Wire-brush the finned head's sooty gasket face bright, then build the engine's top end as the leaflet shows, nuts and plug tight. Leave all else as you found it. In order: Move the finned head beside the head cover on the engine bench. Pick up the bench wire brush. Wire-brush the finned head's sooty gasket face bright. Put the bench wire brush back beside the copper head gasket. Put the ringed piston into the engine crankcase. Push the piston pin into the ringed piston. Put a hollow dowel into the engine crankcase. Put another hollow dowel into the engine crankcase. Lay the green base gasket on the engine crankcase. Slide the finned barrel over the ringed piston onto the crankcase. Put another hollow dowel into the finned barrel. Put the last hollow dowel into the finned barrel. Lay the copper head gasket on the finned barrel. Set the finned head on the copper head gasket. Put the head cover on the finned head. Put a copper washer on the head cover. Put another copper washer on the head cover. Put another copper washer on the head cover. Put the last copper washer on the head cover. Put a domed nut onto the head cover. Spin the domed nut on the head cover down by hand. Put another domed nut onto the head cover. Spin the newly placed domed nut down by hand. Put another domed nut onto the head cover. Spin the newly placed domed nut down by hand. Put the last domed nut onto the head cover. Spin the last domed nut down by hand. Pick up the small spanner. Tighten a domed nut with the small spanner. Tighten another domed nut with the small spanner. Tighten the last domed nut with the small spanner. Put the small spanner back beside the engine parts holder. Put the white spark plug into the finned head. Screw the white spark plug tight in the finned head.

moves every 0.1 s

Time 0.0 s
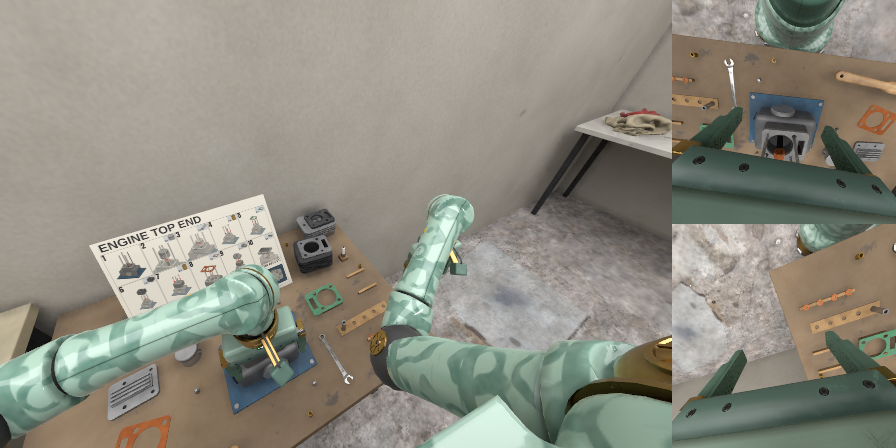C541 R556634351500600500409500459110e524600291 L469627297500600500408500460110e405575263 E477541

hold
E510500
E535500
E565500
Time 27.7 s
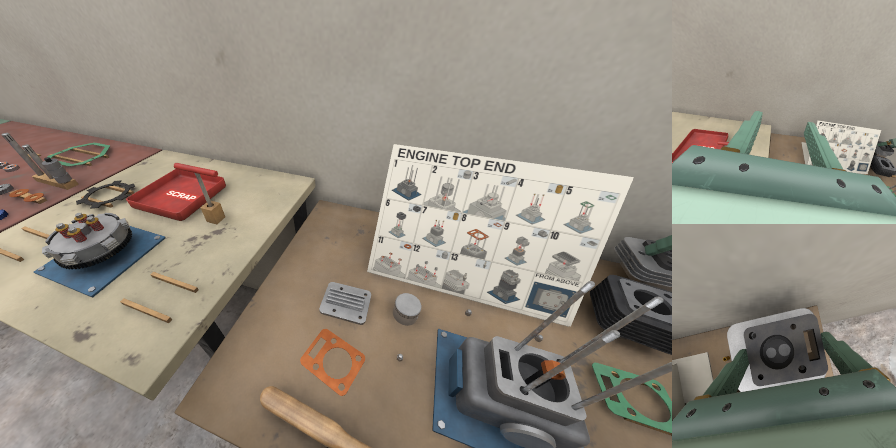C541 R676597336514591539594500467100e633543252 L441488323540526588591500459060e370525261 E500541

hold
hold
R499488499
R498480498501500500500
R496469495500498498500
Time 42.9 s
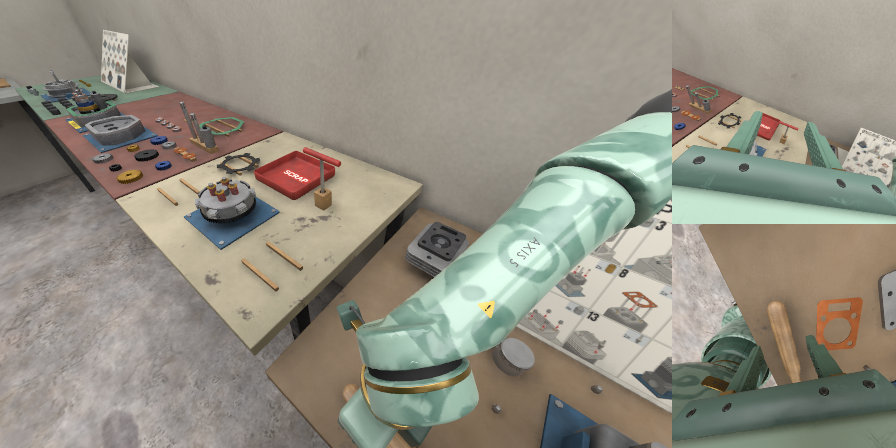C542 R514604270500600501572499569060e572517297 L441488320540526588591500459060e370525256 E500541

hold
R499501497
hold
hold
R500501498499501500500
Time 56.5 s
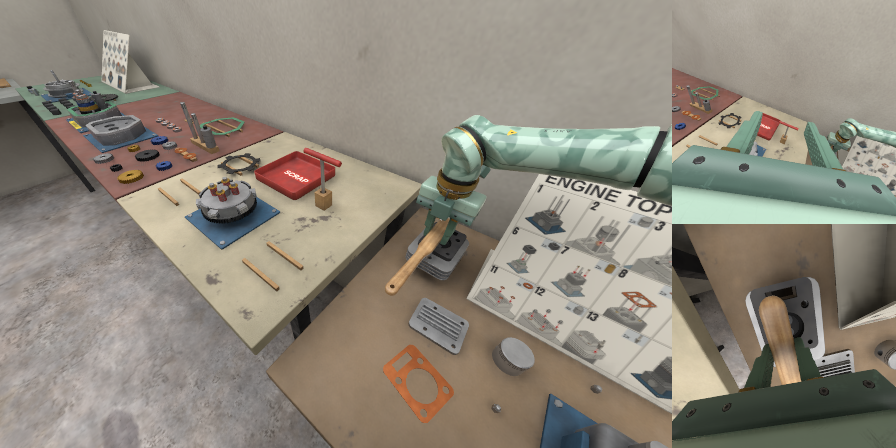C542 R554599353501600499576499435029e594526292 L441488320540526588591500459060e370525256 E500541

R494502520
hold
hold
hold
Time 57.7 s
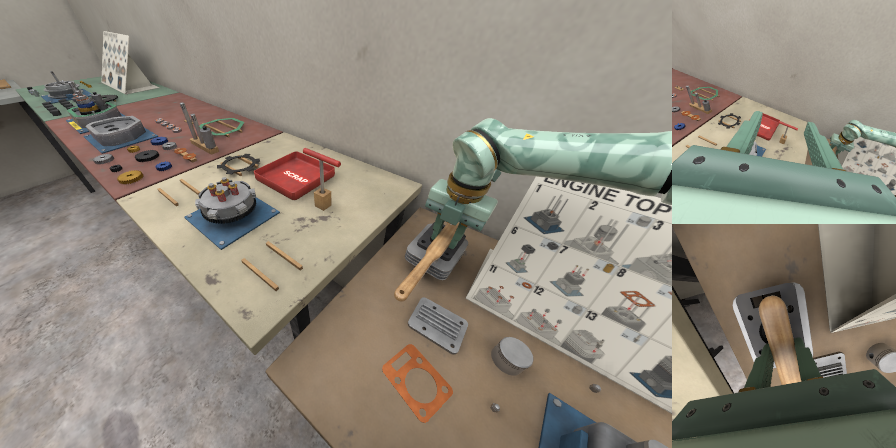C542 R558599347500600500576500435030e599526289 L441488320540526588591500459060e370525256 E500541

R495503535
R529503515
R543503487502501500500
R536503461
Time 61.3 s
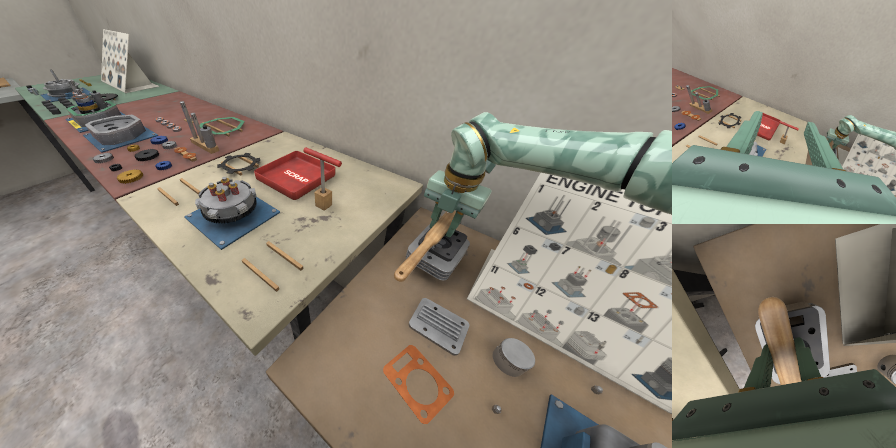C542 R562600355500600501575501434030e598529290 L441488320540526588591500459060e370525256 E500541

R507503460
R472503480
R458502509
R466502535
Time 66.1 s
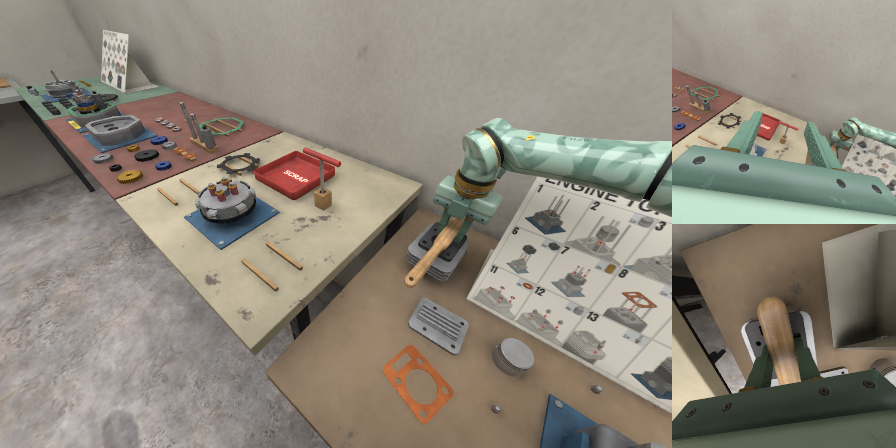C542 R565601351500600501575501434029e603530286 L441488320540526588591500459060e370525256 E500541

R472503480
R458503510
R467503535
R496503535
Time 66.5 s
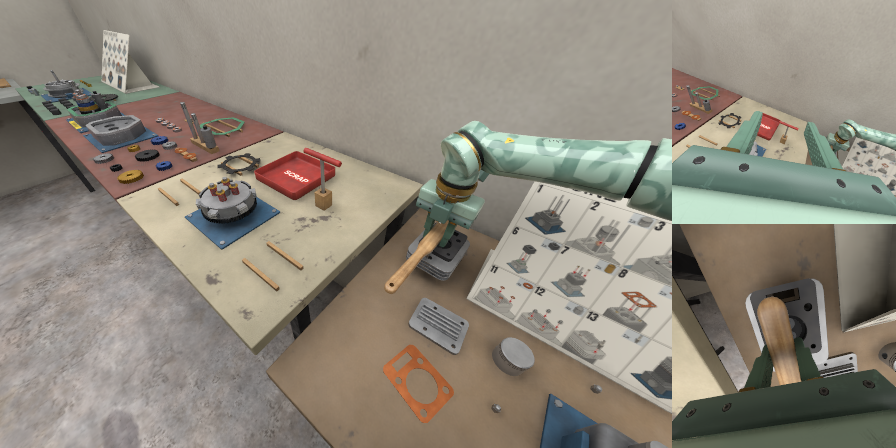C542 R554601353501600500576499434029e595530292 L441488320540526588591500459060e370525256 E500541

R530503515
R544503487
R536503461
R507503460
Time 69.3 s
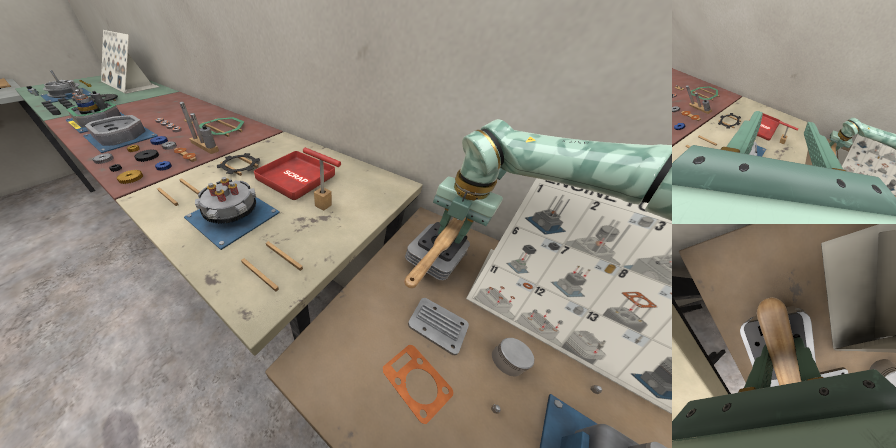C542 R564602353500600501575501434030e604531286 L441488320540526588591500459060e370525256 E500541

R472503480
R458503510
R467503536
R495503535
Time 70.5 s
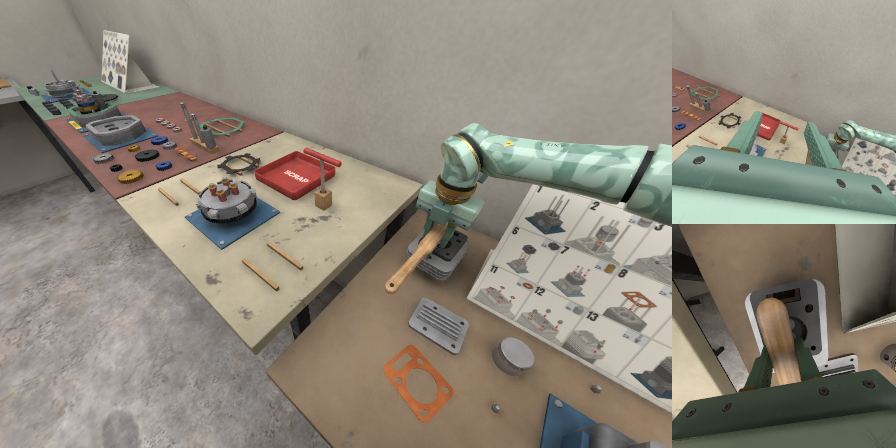C542 R554602353501600500576499434030e595532292 L441488320540526588591500459060e370525256 E500541

R529503514
R544503486
R535503461
R506502460
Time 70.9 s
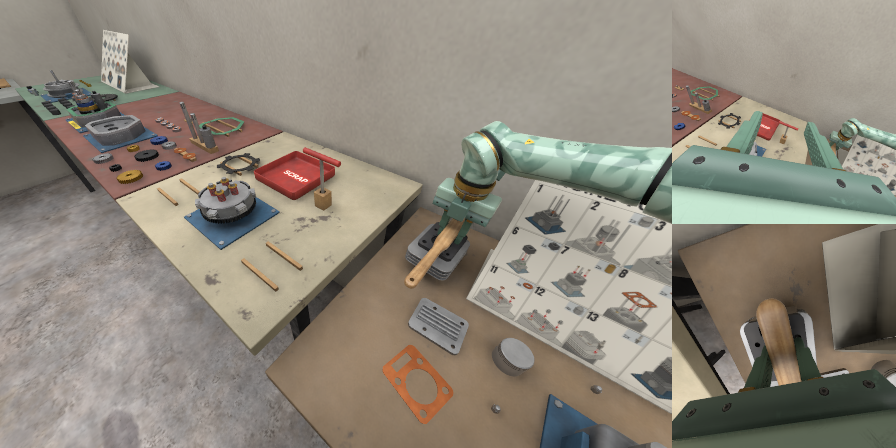C542 R565602351500600501575501434030e603532287 L441488320540526588591500459060e370525256 E500541

R472502480
R459502510
R467503535
R483502537
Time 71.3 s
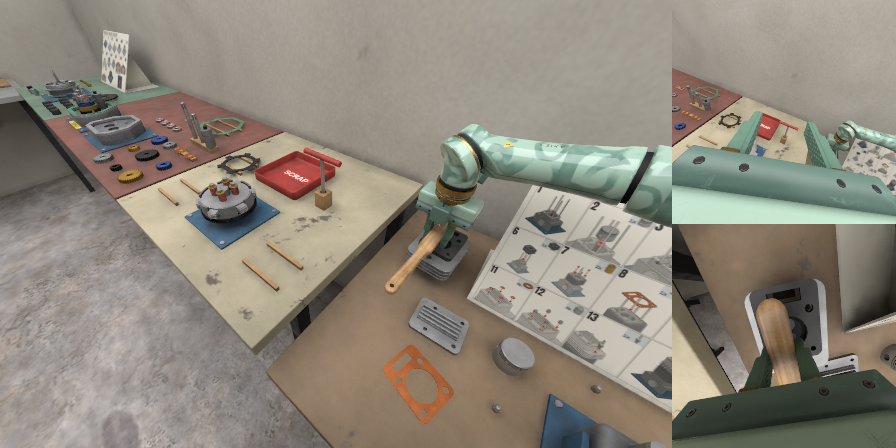C542 R554602353501600500576499434030e595532292 L441488320540526588591500459060e370525256 E500541

R495502520
hold
hold
R501502498
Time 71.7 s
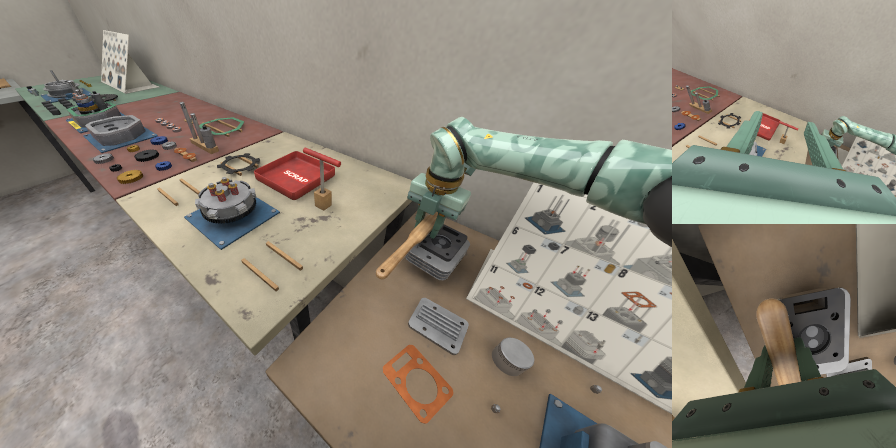C542 R552602358500600500575500434030e590533294 L441488320540526588591500459060e370525256 E500541

R505502495501501500500
R513501491
R520501486501502500500
R523500485500502500500
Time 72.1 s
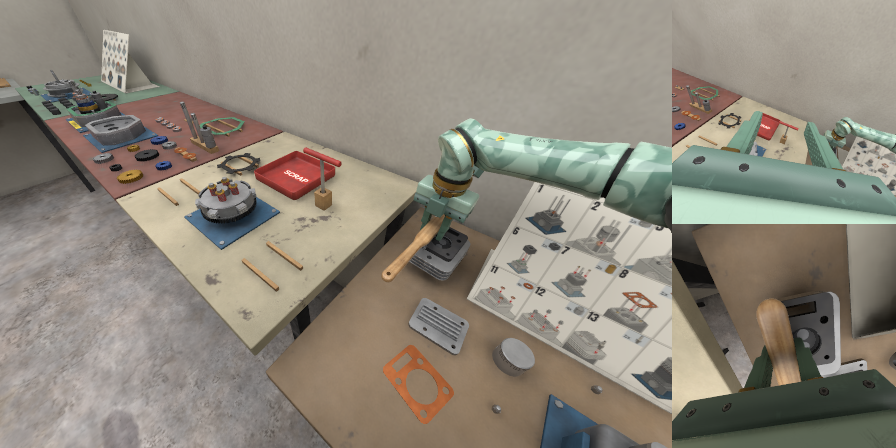C542 R556602356500600501574501433030e595532292 L441488320540526588591500459060e370525256 E500541

R518501488500502500500
R510501493
R503502496500500499510
R501502498500500499507
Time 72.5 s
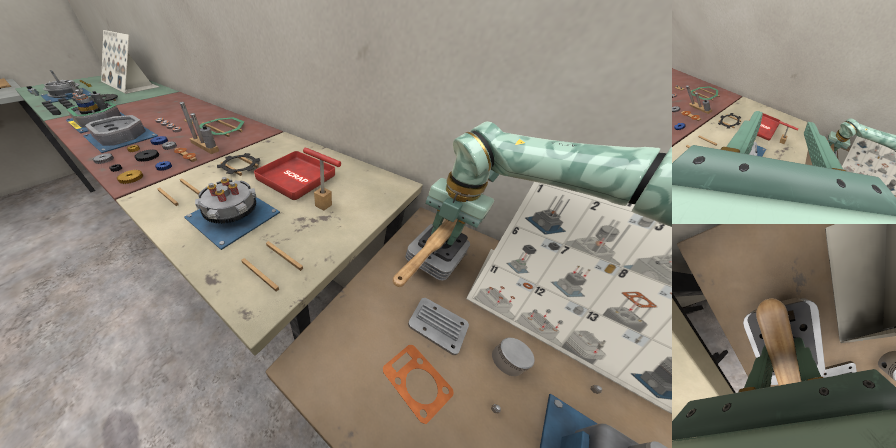C542 R561603353500600500573500432037e599532289 L441488320540526588591500459060e370525256 E500541

hold
hold
hold
hold
R500497498
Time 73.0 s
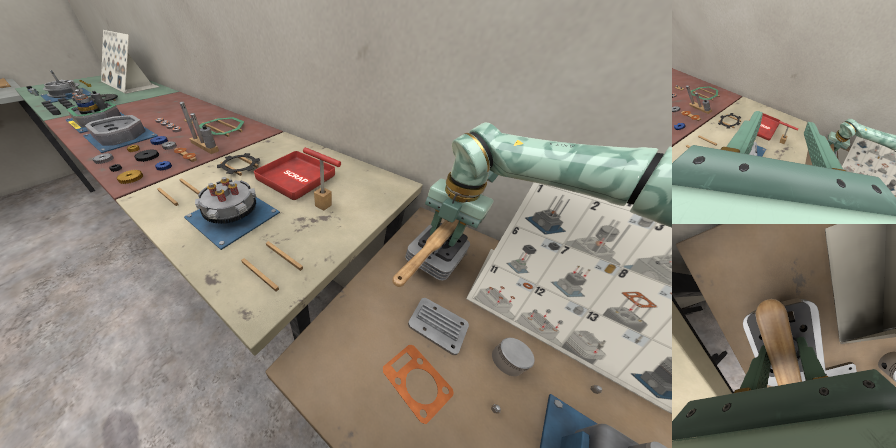C542 R561603353500600501573500432037e599532289 L441488320540526588591500459060e370525256 E500541

R500491498
R500487497
R500488497
R500493498
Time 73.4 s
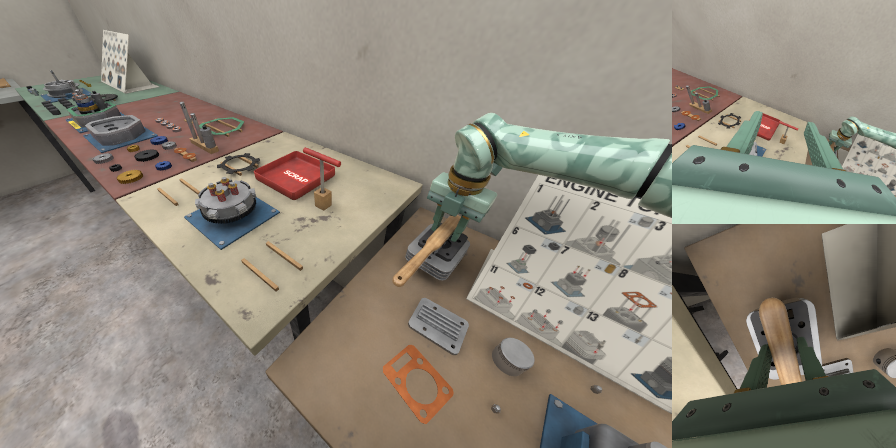C542 R561598353500600501573500432037e599530289 L441488320540526588591500459060e370525256 E500541

R500497498
hold
hold
R500501498500500500478
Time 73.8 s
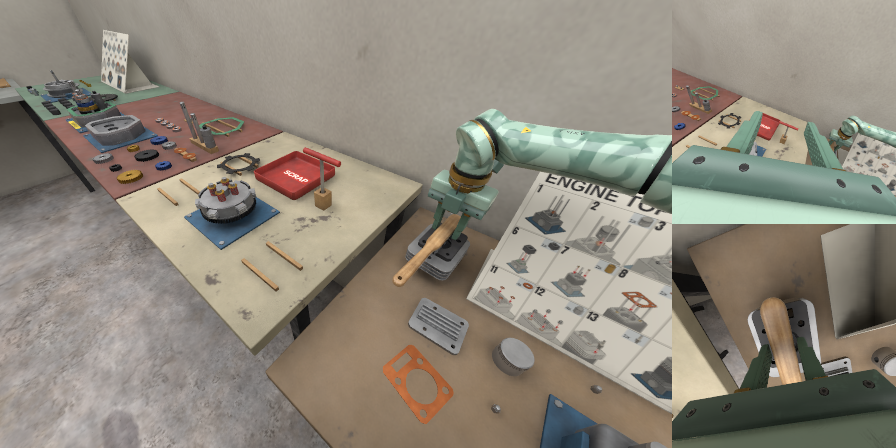C542 R561597353500600501573500432037e599529289 L441488320540526588591500459060e370525256 E500541

hold
hold
hold
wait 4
R505501501
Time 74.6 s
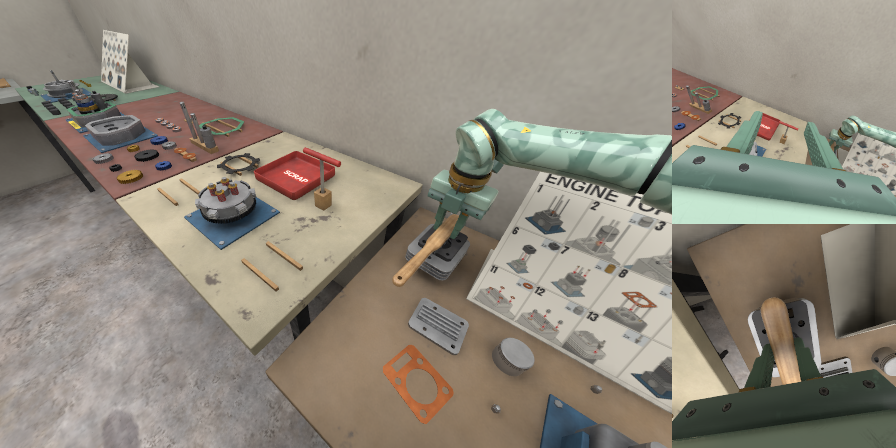C542 R561597353500600501573500432029e599529289 L441488320540526588591500459060e370525256 E500541

R513502508500499500500
R518504497501498500500
R517505470
R500505463
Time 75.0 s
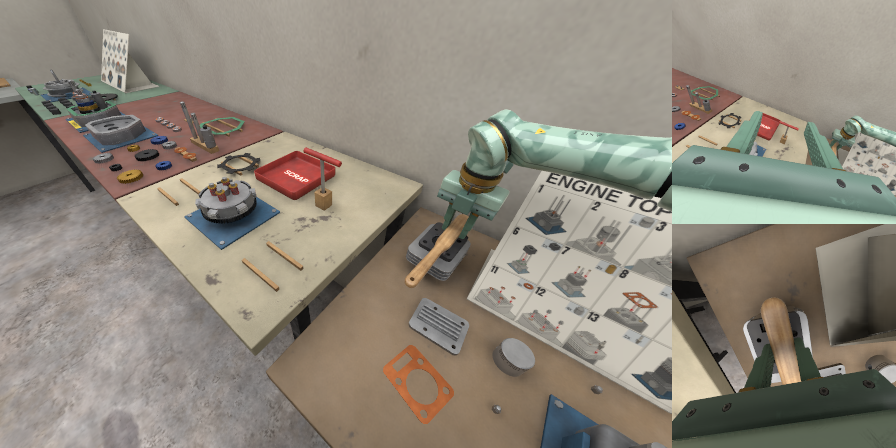C542 R566597351500600502574501433029e605529285 L441488320540526588591500459060e370525256 E500541

R472505480
R459504510
R466504536
R496504535
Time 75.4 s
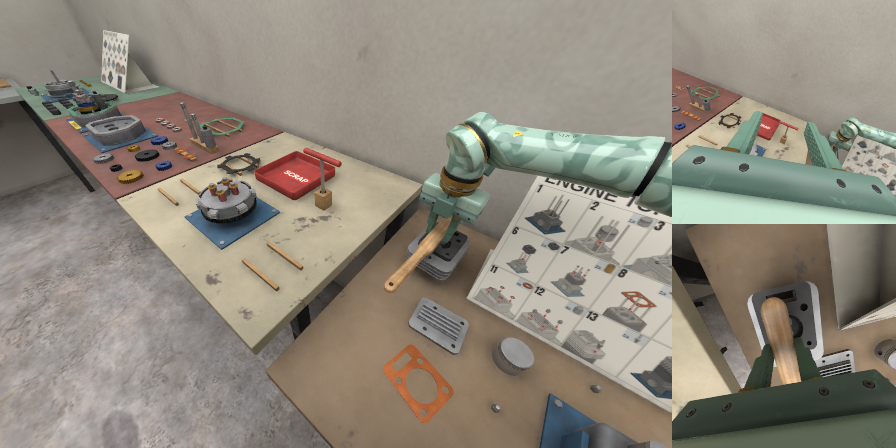C542 R555598353501600501574500433030e596530291 L441488320540526588591500459060e370525256 E500541

R530504514
R544504485
R534504460
R505504459
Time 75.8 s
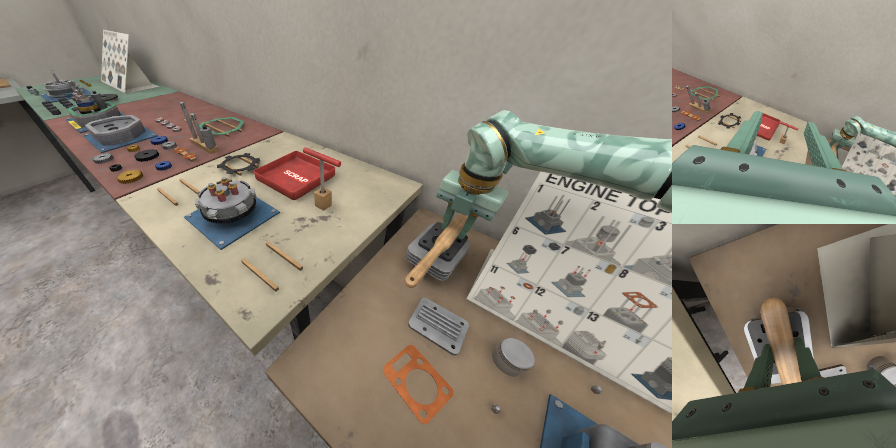C542 R565598353500600503574502433030e605530285 L441488320540526588591500459060e370525256 E500541

R471503481
R458503511
R468503536
R497503535500500500500
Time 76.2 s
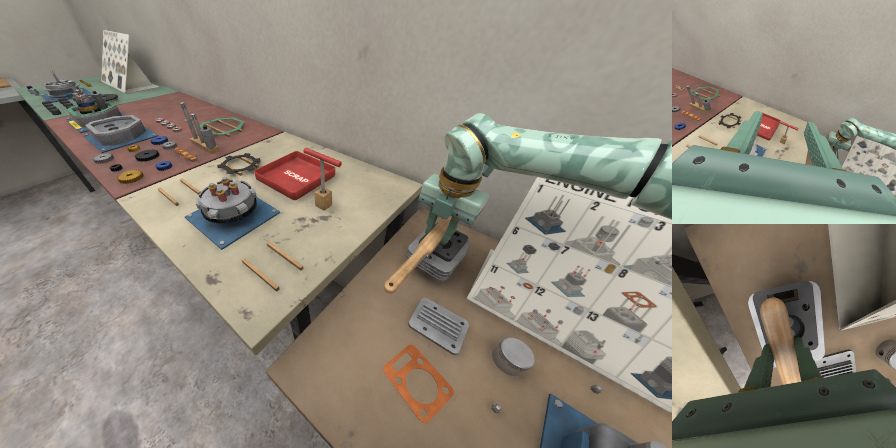C542 R556598351501600501574500433030e596530291 L441488320540526588591500459060e370525256 E500541

R530504514
R543504485
R534504460
R505504459
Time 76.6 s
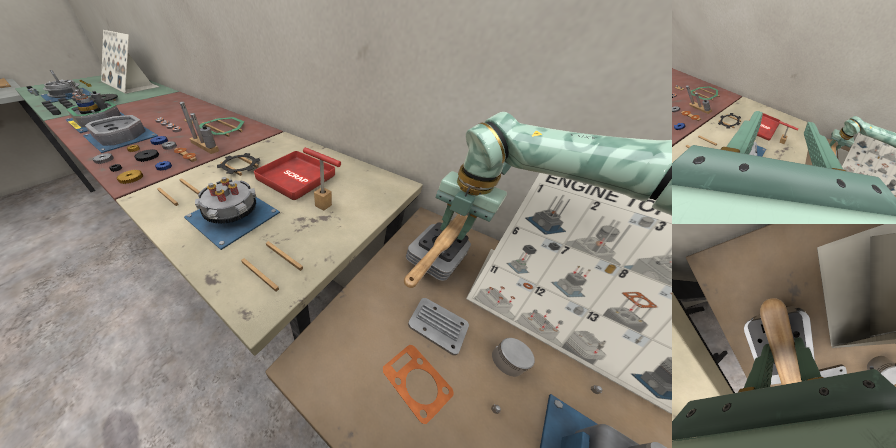C542 R566599351500600502574501433030e604530286 L441488320540526588591500459060e370525256 E500541

R472503481
R459503511
R467503537
R496503535
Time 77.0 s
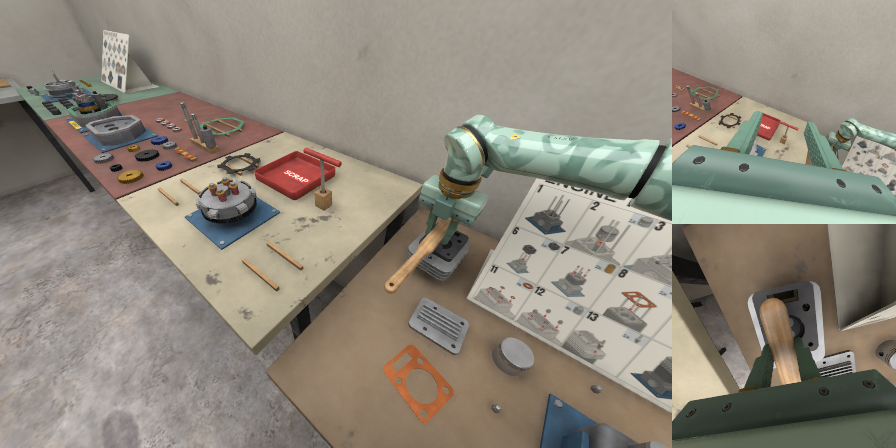C542 R556599351501600500574499433029e596531292 L441488320540526588591500459060e370525256 E500541

R530504514
R543504485
R534504460
R505504459
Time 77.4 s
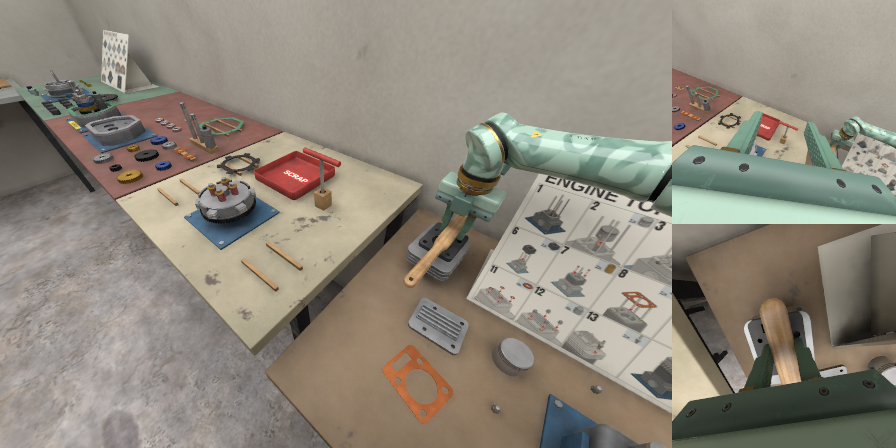C542 R565599353500600502574501433030e604531286 L441488320540526588591500459060e370525256 E500541

R472504481
R459503511
R468503536
R496503536
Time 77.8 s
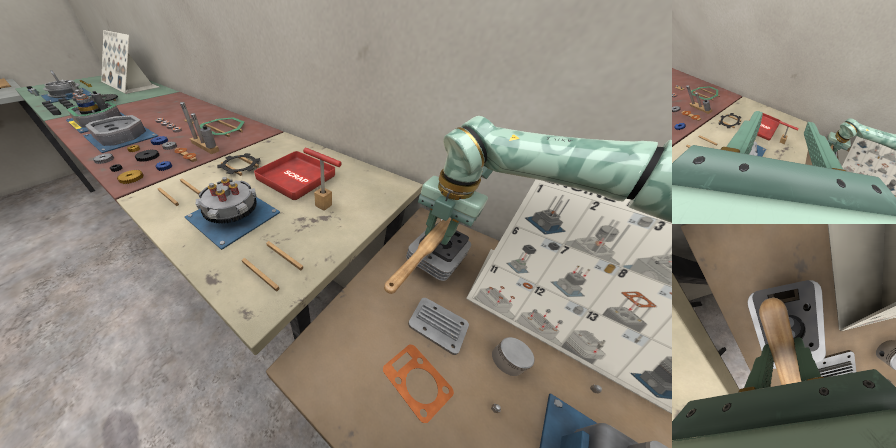C542 R555599353501600500574499433030e596531291 L441488320540526588591500459060e370525256 E500541

R530503514
R544504486
R534504460
R505503460
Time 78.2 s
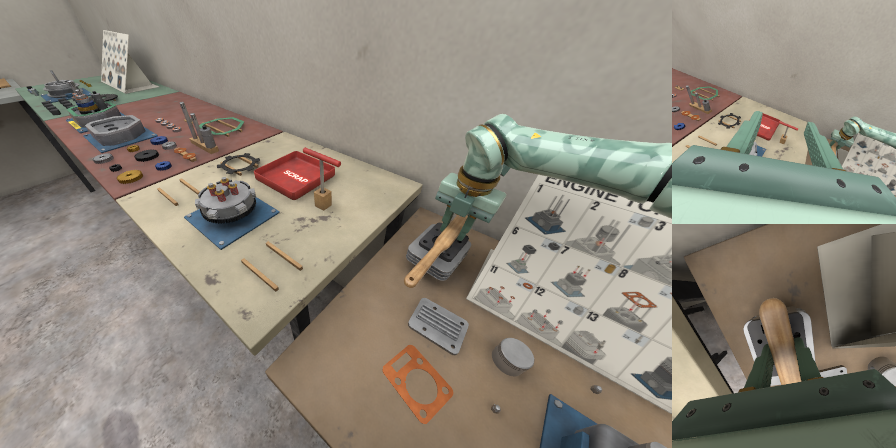C542 R565599353500600502574501433030e604531286 L441488320540526588591500459060e370525256 E500541

R471503480
R459503511
R468503537
R497503536
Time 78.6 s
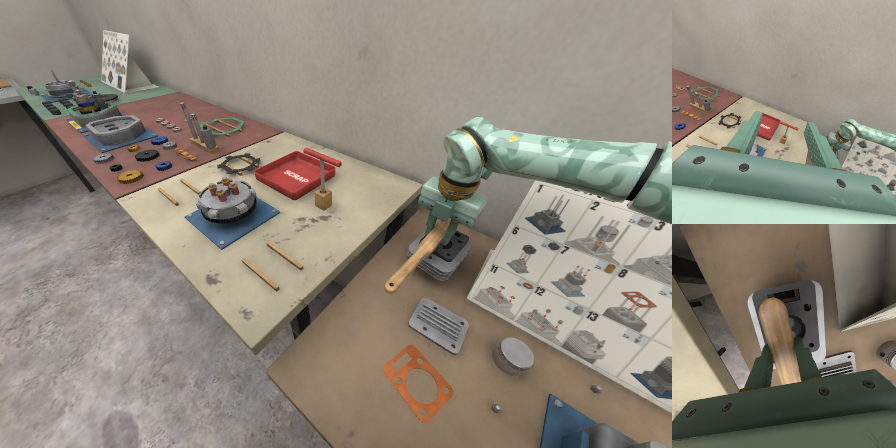C542 R555600353501600500574499433030e596532292 L441488320540526588591500459060e370525256 E500541

R530503514
R543504485
R534503460
R505503460
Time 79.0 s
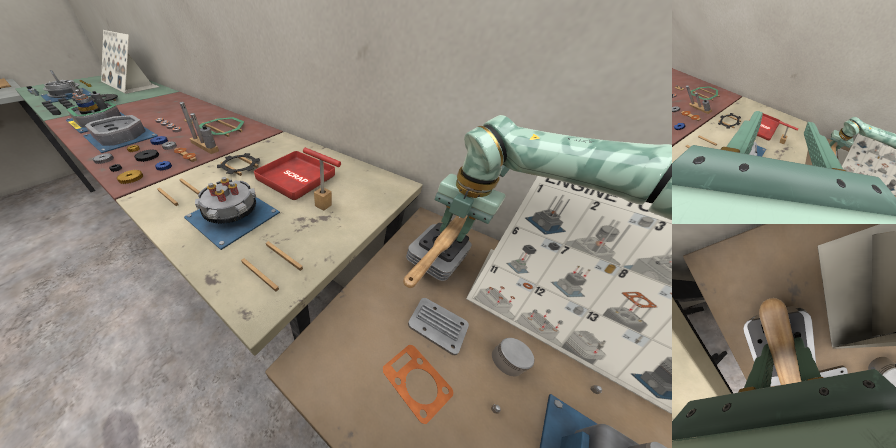C542 R565600353500600502574501433030e604531286 L441488320540526588591500459060e370525256 E500541

R472503481
R459504511
R468504537
R497503535
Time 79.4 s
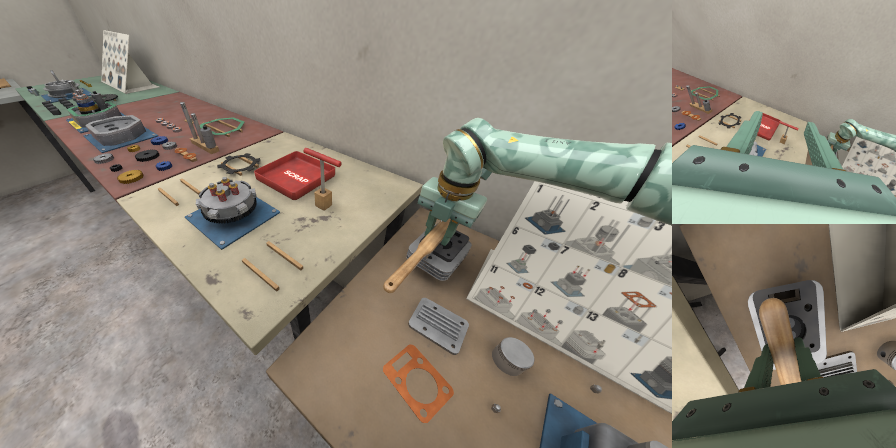C542 R555600353501600500574499433030e596532292 L441488320540526588591500459060e370525256 E500541

R530503514
R543504486
R534504461
R505503460
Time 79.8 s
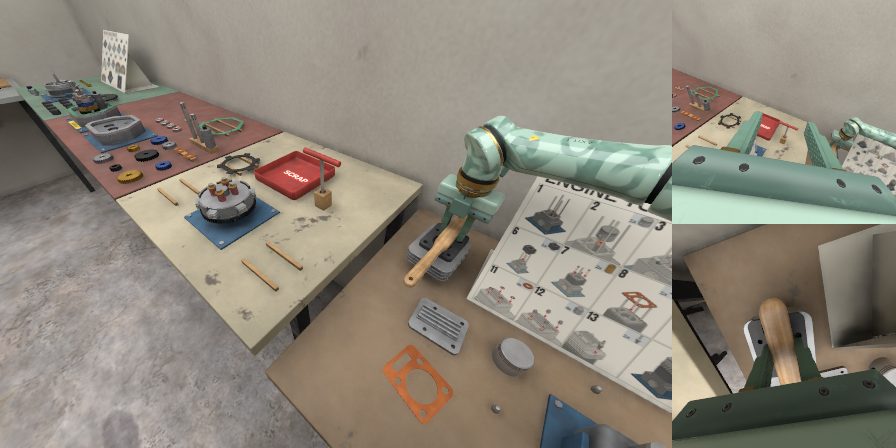C542 R566600351500600502574501433030e604532286 L441488320540526588591500459060e370525256 E500541

R472503481
R459503511
R468503536
R496504535
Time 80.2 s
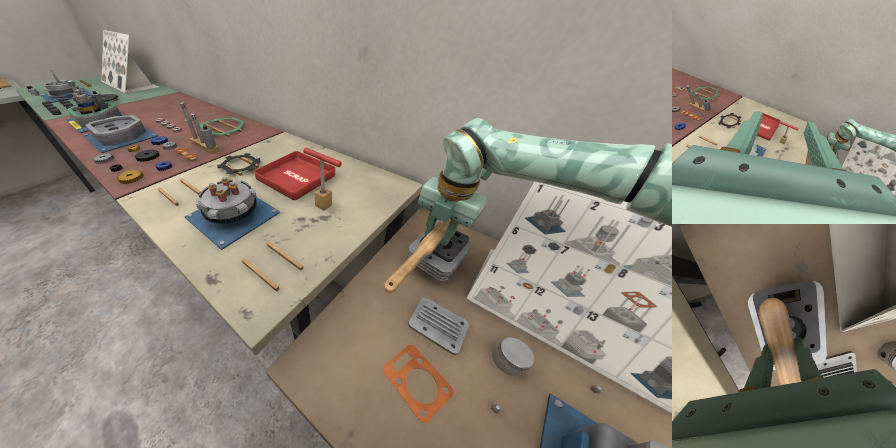C542 R555600353501600500574499433029e596532292 L441488320540526588591500459060e370525256 E500541

R529504514
R543504485
R535504460
R506503460
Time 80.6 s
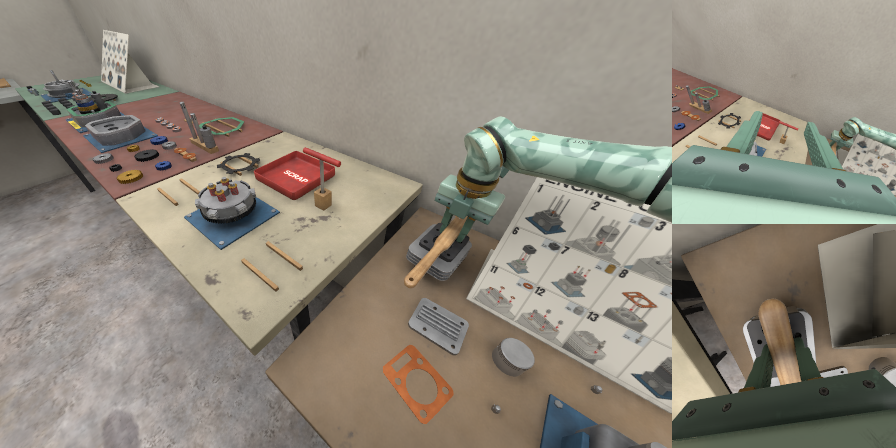C542 R566600351500600502574501433030e604532286 L441488320540526588591500459060e370525256 E500541

R472503481
R458503511
R468503537
R497503536
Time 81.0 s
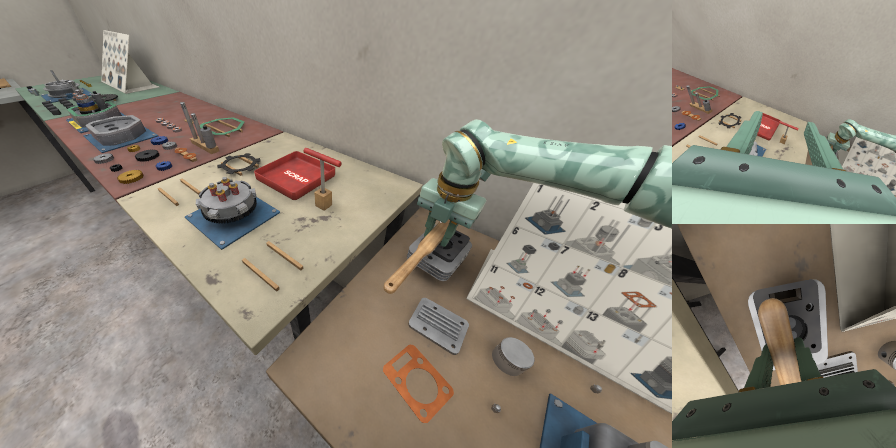C542 R555601350501600500574499433030e596533292 L441488320540526588591500459060e370525256 E500541

R530504514
R543504485
R535504460
R506503460
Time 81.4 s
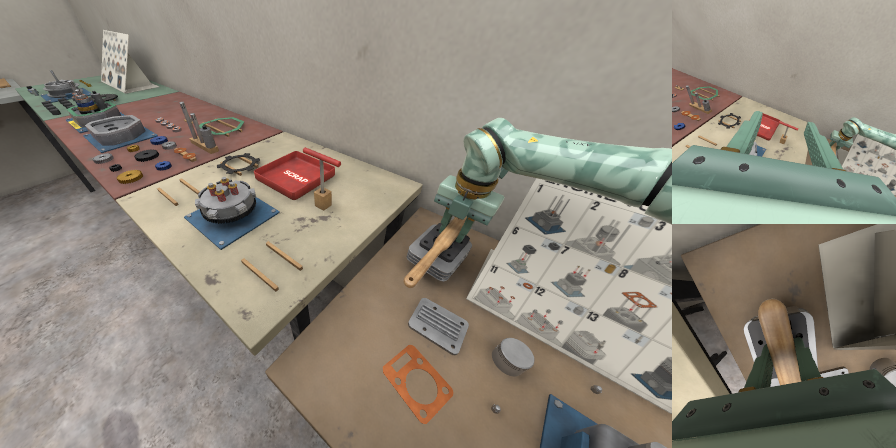C542 R565601353500600502574501433030e604532286 L441488320540526588591500459060e370525256 E500541

R472503481
R459503511
R468503536
R485503537
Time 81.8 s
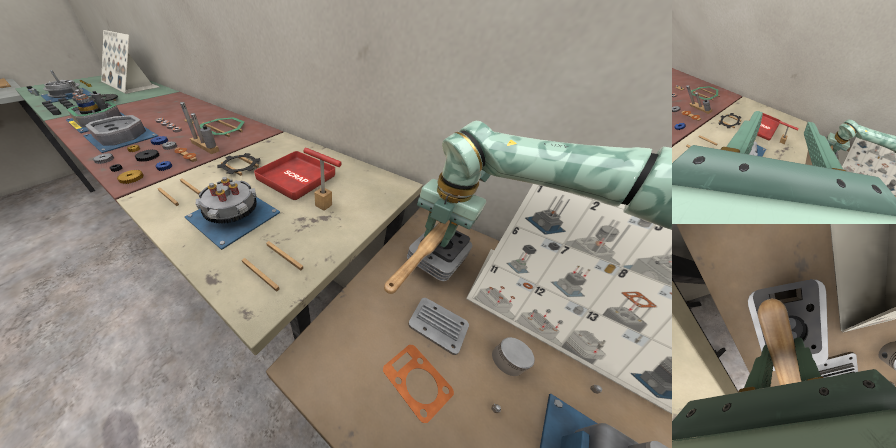C542 R555601353501600500574499433030e596533292 L441488320540526588591500459060e370525256 E500541

R495503520
R500502504
hold
hold
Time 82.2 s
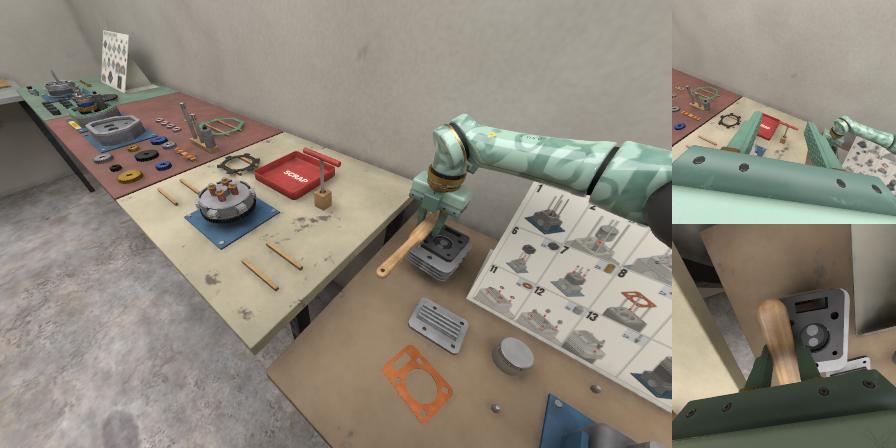C542 R553601358500600500574500433029e590533294 L441488320540526588591500459060e370525256 E500541

R510502494501501499500
R518501488501502499500
R524501484501503499500
R523501484
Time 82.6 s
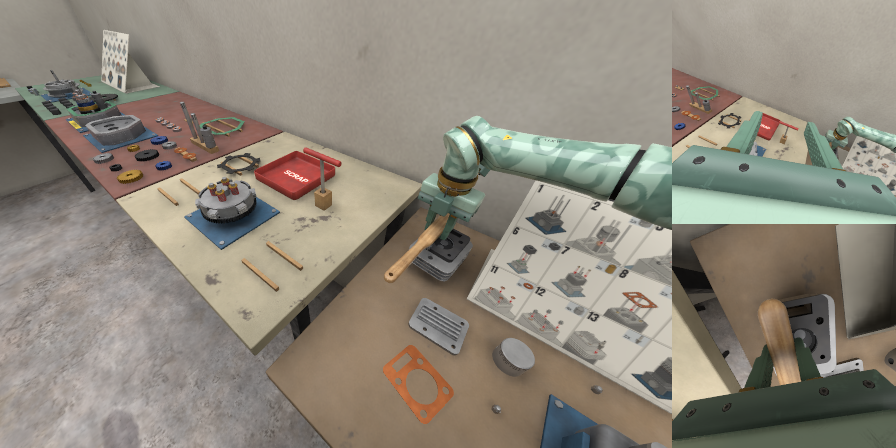C542 R558601355501600501573500431029e597533291 L441488320540526588591500459060e370525256 E500541

R515501490
R507502495500501500510
R502502498500501500508
hold
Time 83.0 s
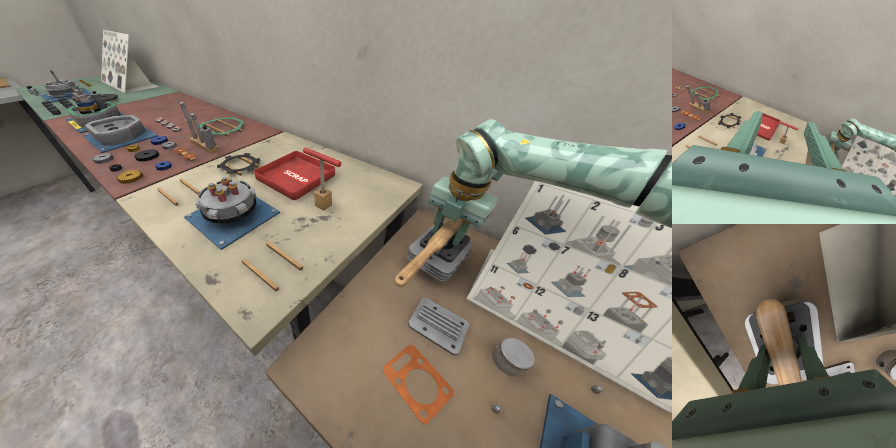C542 R562601353501600501572500430037e601533289 L441488320540526588591500459060e370525256 E500541

hold
hold
R501497498
R501493498
